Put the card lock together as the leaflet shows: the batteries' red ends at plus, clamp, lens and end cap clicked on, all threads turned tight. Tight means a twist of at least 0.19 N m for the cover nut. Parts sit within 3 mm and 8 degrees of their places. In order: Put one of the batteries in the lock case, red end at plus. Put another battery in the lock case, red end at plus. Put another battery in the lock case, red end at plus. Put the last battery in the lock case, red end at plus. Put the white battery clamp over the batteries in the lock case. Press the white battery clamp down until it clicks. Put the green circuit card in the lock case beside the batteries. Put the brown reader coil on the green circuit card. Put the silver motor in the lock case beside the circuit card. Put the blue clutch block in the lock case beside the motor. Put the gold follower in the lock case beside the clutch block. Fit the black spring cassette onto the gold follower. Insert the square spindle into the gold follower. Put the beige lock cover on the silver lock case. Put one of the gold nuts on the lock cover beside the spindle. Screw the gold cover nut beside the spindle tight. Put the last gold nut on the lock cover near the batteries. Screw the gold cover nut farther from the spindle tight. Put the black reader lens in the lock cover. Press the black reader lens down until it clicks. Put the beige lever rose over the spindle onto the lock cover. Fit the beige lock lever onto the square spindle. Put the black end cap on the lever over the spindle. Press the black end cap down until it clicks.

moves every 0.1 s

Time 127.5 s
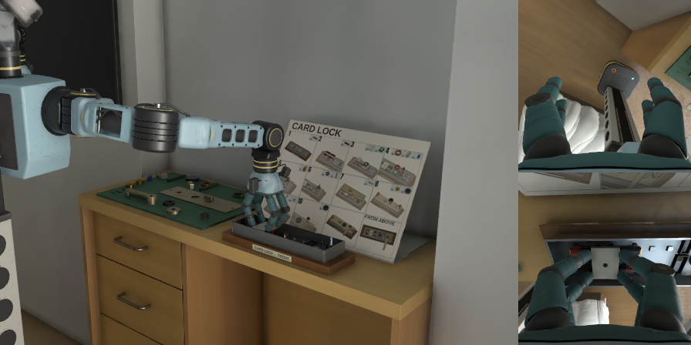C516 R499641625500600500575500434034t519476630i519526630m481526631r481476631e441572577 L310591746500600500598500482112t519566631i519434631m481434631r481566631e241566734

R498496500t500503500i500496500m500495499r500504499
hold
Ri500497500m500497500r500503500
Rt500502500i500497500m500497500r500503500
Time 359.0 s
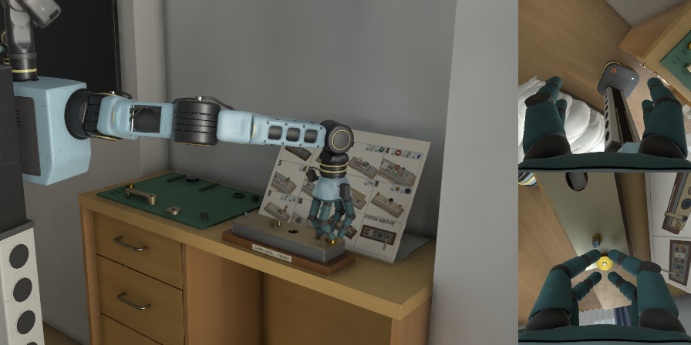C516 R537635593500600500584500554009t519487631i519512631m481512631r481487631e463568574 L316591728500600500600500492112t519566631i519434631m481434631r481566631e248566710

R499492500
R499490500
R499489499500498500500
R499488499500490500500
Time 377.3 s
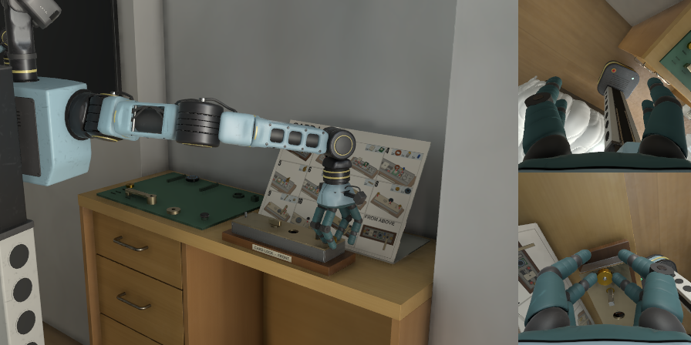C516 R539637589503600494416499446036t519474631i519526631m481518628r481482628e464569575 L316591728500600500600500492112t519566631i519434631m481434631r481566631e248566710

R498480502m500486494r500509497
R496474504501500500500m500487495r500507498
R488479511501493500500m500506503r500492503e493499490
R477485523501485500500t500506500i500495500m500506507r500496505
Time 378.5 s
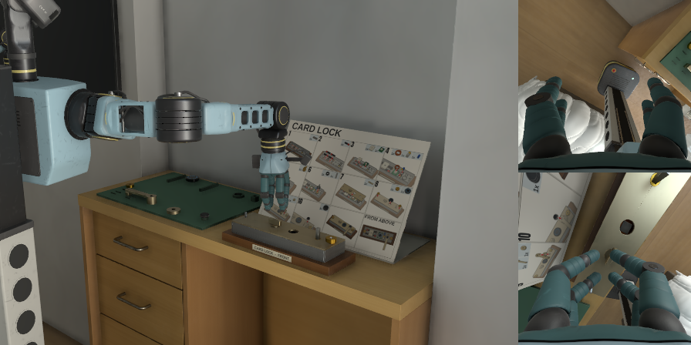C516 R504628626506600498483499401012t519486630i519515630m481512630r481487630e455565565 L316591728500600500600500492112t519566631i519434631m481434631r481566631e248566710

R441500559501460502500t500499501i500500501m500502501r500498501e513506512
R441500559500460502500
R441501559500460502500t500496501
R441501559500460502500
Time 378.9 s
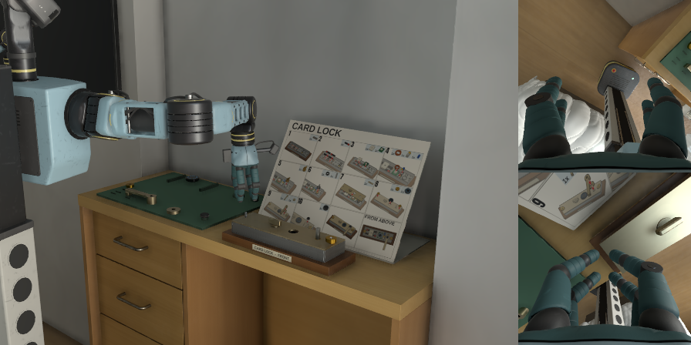C516 R485629645505600500527499404013t519485631i519514631m481514631r481486631e460566570 L316591728500600500600500492112t519566631i519434631m481434631r481566631e248566710

R441501559500460502500
R441501559500460502500
R441502559500460502500
R441502558500461502500
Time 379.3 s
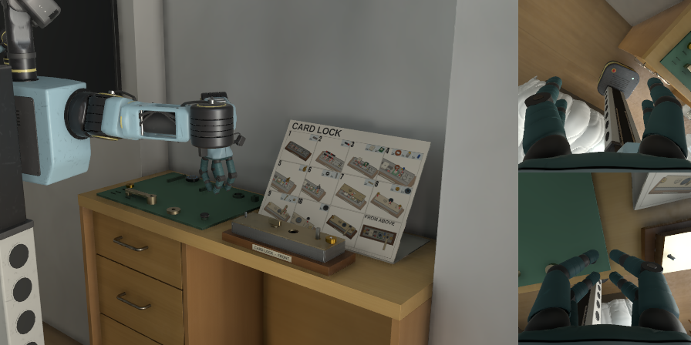C516 R466629664503600501566498425014t519485631i519515631m481515631r481485631e470571585 L316591728500600500600500492112t519566631i519434631m481434631r481566631e248566710

R440502558500461502500
R441502558501461501500e517521575
R441502559501461501500
R441502558500460501500
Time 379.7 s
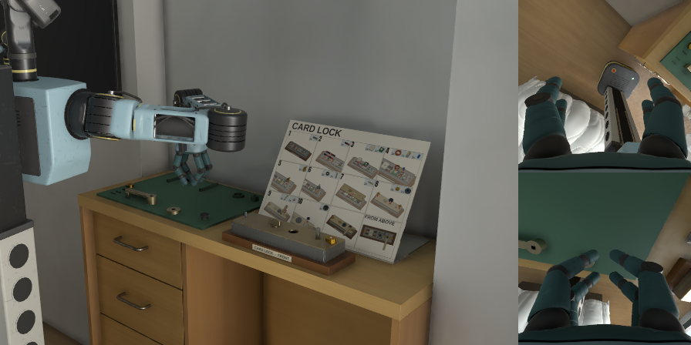C516 R447630683502600501592499461014t519485631i519515631m481515631r481485631e477579609 L316591728500600500600500492112t519566631i519434631m481434631r481566631e248566710

R442502558500461501500
R441503558500461501500
R442504558500461501500
R441505558501460501500
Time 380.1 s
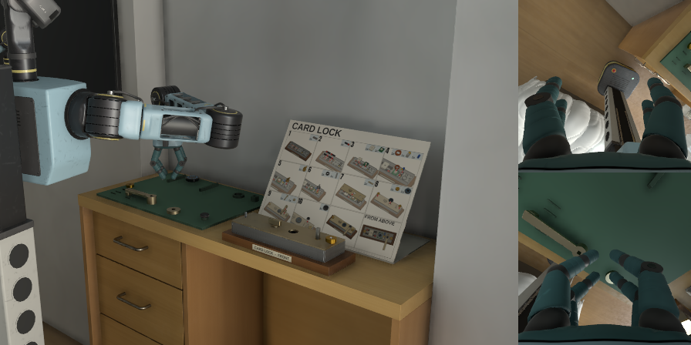C516 R428631702500600500600500504014t519485631i519515631m481515631r481485631e473584637 L316591728500600500600500492112t519566631i519434631m481434631r481566631e248566710

R442505558501460500500
R442506558501461500500
R442507558501461500500
R443509556501462500500
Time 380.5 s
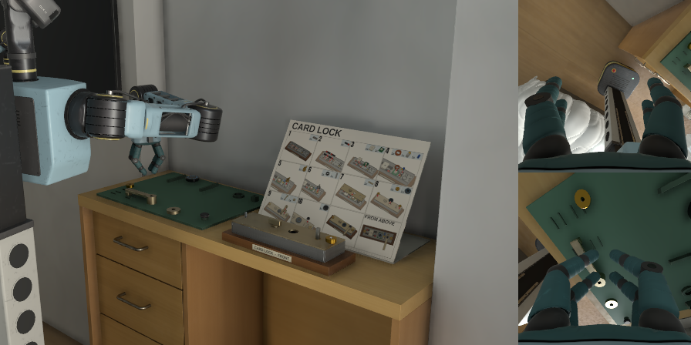C516 R409633722500600499588500547014t519485631i519515631m481515631r481485631e459585660 L316591728500600500600500492112t519566631i519434631m481434631r481566631e248566710

R449511550501465500500
R458512542501471500500
R471512530501479500500
R482511518502487500500
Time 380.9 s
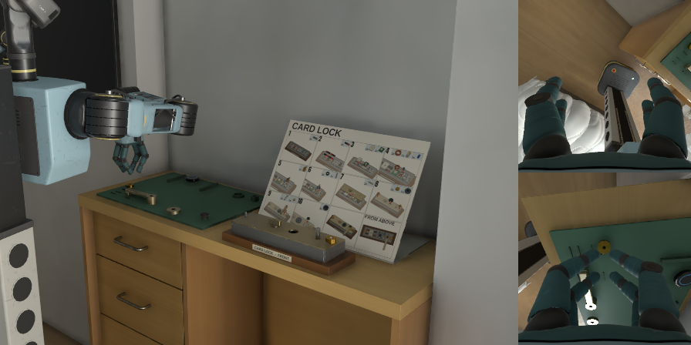C516 R396637735501600498570501572014t519485631i519515631m481515631r481485631e442584674 L316591728500600500600500492112t519566631i519434631m481434631r481566631e248566710

R492509509
R497507503
R500505501
hold
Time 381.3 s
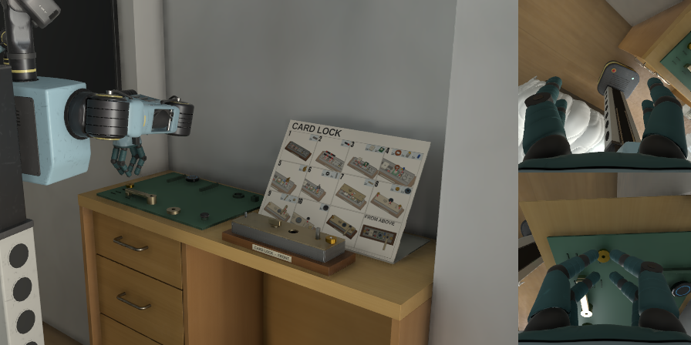C516 R394639737501600500567500574014t519485631i519515631m481515631r481485631e440585675 L316591728500600500600500491112t519566631i519434631m481434631r481566631e248566710

hold
hold
R501500498
hold
hold
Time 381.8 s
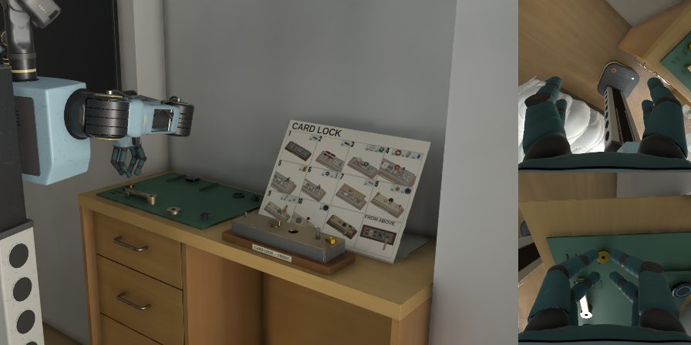C516 R394640737501600500567500574014t519485631i519515631m481515631r481485631e440585675 L316591728500600500600500492112t519566631i519434631m481434631r481566631e248566710

hold
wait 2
R502500498
hold
hold
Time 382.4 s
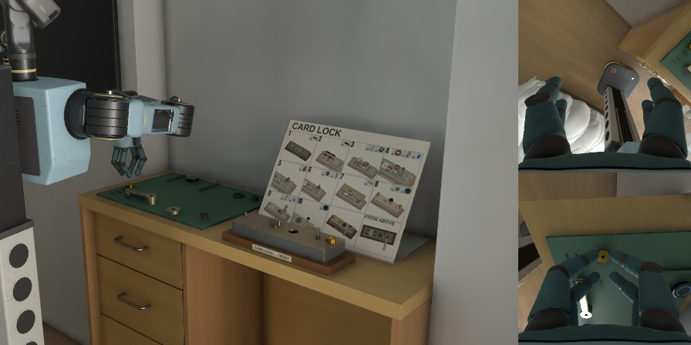C516 R395640737501600500567500574014t519485631i519515631m481515631r481485631e440585675 L316591728500600500600500492112t519566631i519434631m481434631r481566631e248566710

hold
hold
R500508497500500501500
R500516497
R501521496
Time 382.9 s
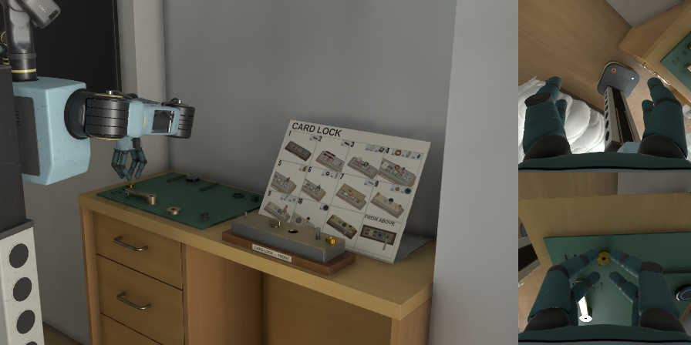C516 R395643736500600500567500574014t519485631i519515631m481515631r481485631e440586674 L316591728500600500600500492112t519566631i519434631m481434631r481566631e248566710

R501520497
R500517497
R500512498500499500500
R500508498
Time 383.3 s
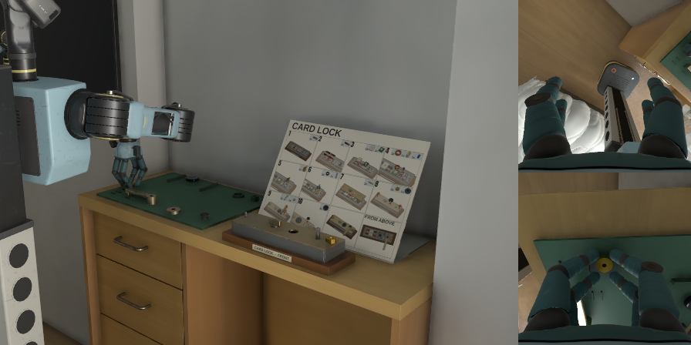C516 R395648736500600500567500574014t519485631i519515631m481515631r481485631e440589674 L316591728500600500600500492112t519566631i519434631m481434631r481566631e248566710

R500505498
hold
hold
hold
Rt500505500i500495500m500495500r500505500
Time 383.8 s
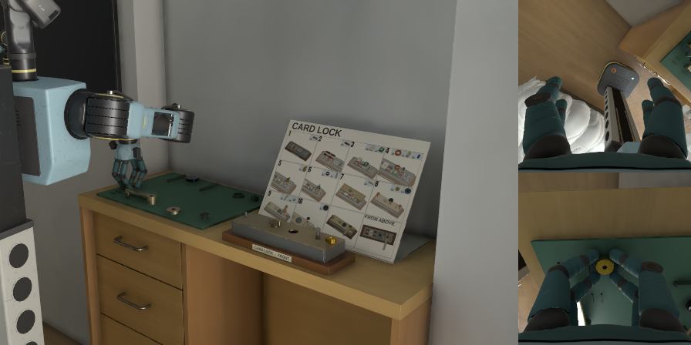C516 R395649736500600500566500575014t519485631i519515631m481515631r481485631e440590674 L316591728500600500600500492112t519566631i519434631m481434631r481566631e248566710

hold
Ri500495500m500495500r500505500
Rt500505500i500495500m500495500r500500499
Rt500505500i500495500m500495500r500499499
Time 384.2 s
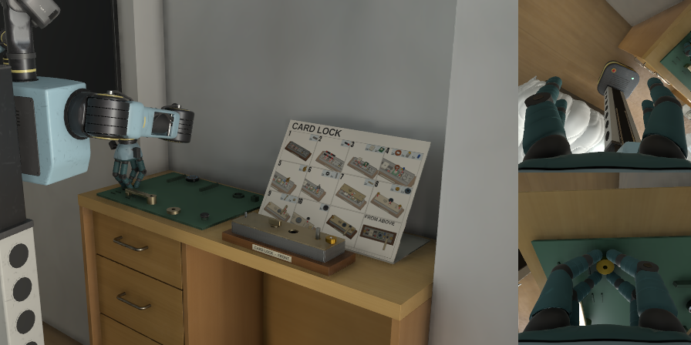C516 R394649735500600500566500575004t519490631i519510631m481510631r481488632e440590674 L316591728500600500600500492112t519566631i519434631m481434631r481566631e248566710

Ri500497500m500495500
Rt500501499i500497499m500498499r500503499
Rt500503498i500493497m500495497r500509498
Ri500493496m500495497r500509497
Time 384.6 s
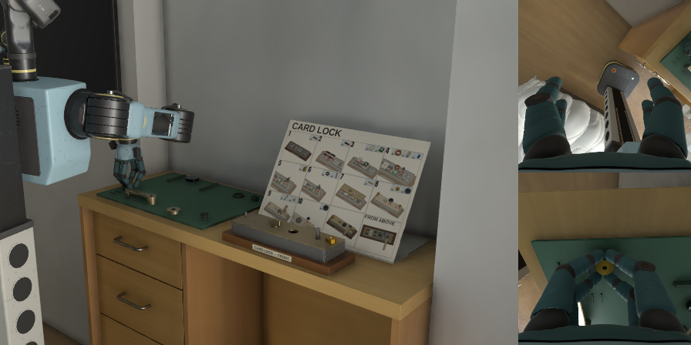C516 R395649736500600500566500575000t519493630i519507631m481506630r481489630e440590674 L316591728500600500600500492112t519566631i519434631m481434631r481566631e248566710

Rt500504498i500492496m500494497r500509497
Rt500505498i500491496m500493497r500508497
Rt500506497i500490495m500492496r500509496
Rm500492496
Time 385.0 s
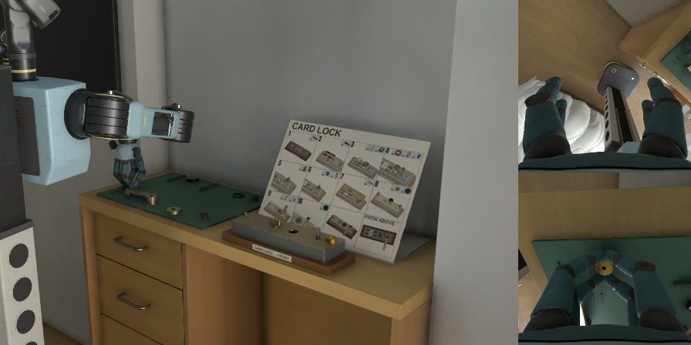C516 R395649735500600500566500575000t519494630i519506630m481504629r481492630e440590674 L316591728500600500600500492112t519566631i519434631m481434631r481566631e248566710

R501498499
R501495499i500490495
R501491499
R501487499t500505498
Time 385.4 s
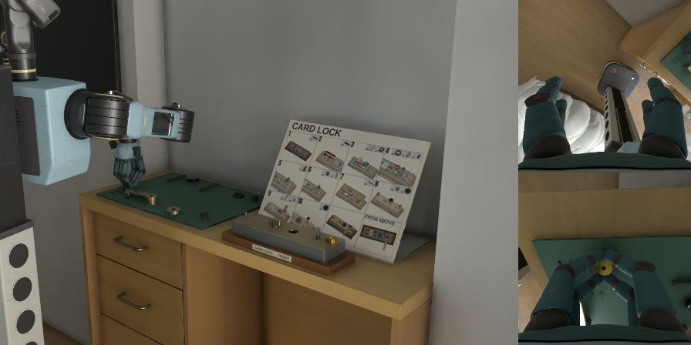C516 R395648736500600500566500575000t519494630i519506630m481504629r481492630e440589674 L316591728500600500600500492112t519566631i519434631m481434631r481566631e248566710

R500485499
R500484499
R500487499
R500490499
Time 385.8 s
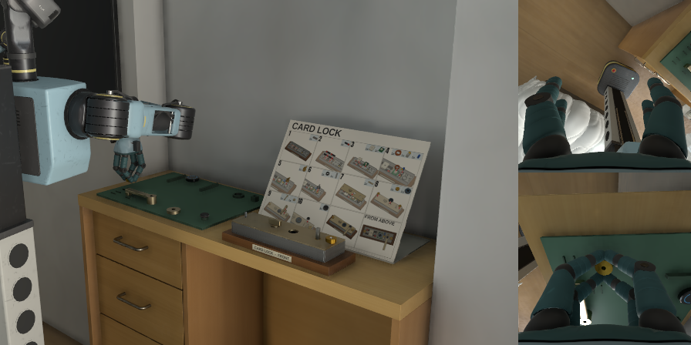C516 R395644736500600500566500575000t519494630i519506630m481504629r481492630e441587674 L316591728500600500600500492112t519566631i519434631m481434631r481566631e248566710

hold
hold
hold
hold
R510494489
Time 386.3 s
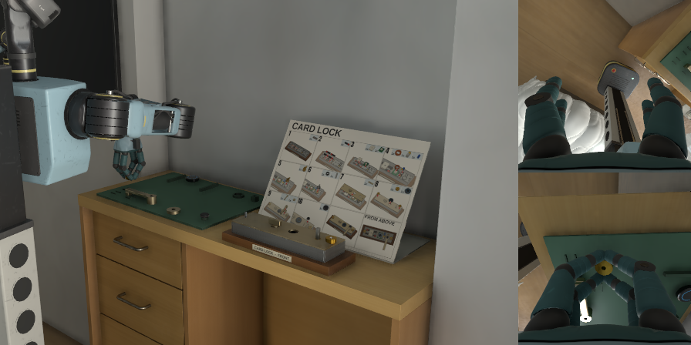C516 R395642736500600500566500575000t519494630i519506630m481504629r481492630e441586674 L316591728500600500600500492112t519566631i519434631m481434631r481566631e248566710

R520488477
R535485462500499501500
R545486451499498501500t500506498i500489495m500491496r500510496
R552488444t500507497i500487494m500490495r500512495
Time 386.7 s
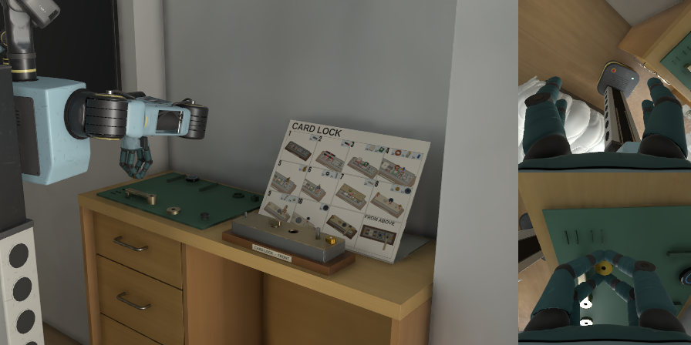C516 R403639726499600500566500575000t519494630i519506630m481504629r481492630e452586666 L316591728500600500600500492112t519566631i519434631m481434631r481566631e248566710

R554490440498498501500t500508496i500486493m500488494r500513494
R554491440498498501500
R554492439498497501500i500486493
R555493439498497501500t500508496
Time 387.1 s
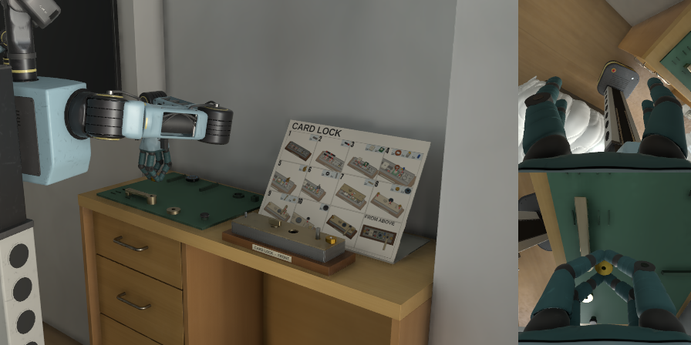C516 R421636708498600500564501577000t519494630i519505630m481504629r481493630e468584647 L316591728500600500600500492112t519566631i519434631m481434631r481566631e248566709

R555494439
R555495439497498501500
R555495439497498501500
R555495439497498501500
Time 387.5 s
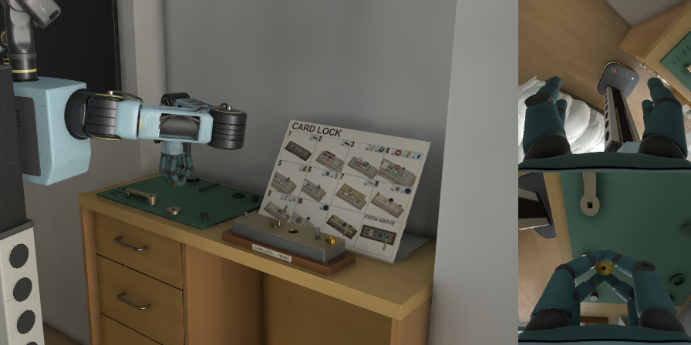C516 R439634689497600499562503579000t519494630i519505630m481504629r481493630e476581622 L316591728500600500600500492112t519566631i519434631m481434631r481566631e248566709

R555495439498498501500
R554495439498498501500
R554495440498497501500
R554496440
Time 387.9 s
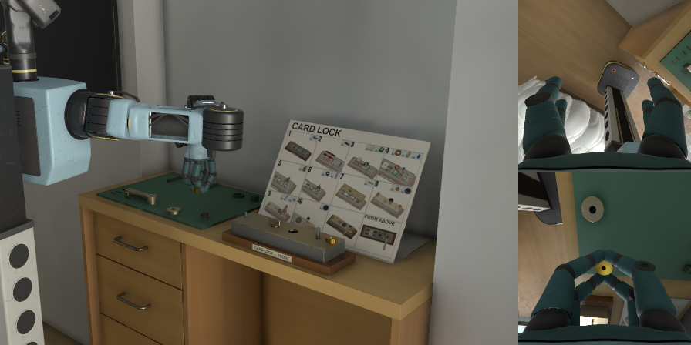C516 R457632669495600498560505580000t519494630i519505630m481504629r481493630e474575596 L316591728500600500600500492112t519566631i519434631m481434631r481566631e248566709

R555496440498497500500
R555496439
R554496440498498500500e472486454
R549496445498498500500e476491466
